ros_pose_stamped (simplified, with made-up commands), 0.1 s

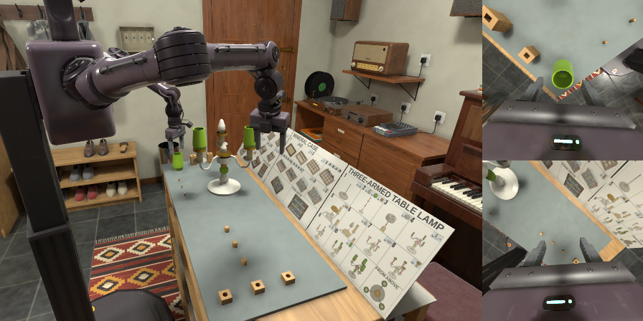R 531 -362 370, 17 12 -98, 54 -84 -1, 68. L 487 346 129, 0 0 -100, -85 -53 0, 76. Base. Camera -22 -1033 714, 50 76 -41, 84 -55 1
right_pose: {position: {x: 0.5313, y: -0.3617, z: 0.3705}, orientation: {x: -0.955, y: -0.277, z: -0.099, w: 0.032}}
right_gripper: {position: 0.0680}
left_pose: {position: {x: 0.4866, y: 0.3455, z: 0.1293}, orientation: {x: 0.873, y: -0.487, z: 0.002, w: 0.001}}
left_gripper: {position: 0.0757}
base: {forward: 0.0000, left: 0.0000, turn_left: 0.000}

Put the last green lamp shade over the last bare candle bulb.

right_pose: {position: {x: 0.5313, y: -0.3618, z: 0.3704}, orientation: {x: -0.955, y: -0.277, z: -0.100, w: 0.032}}
left_pose: {position: {x: 0.4865, y: 0.3459, z: 0.1235}, orientation: {x: 0.872, y: -0.489, z: 0.001, w: -0.001}}
